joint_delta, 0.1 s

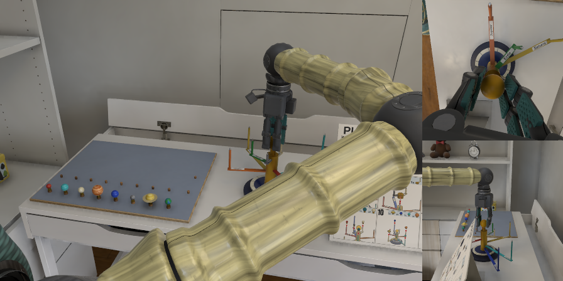R joints 132 59 48 91 -70 -86 -48, 756 -495 183, 0 0 -100, 95 -32 0, 36. Torso joints 475. Camera -195 -419 669, 88 10 -46, 11 -99 0

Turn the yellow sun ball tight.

R515493478502507509759464
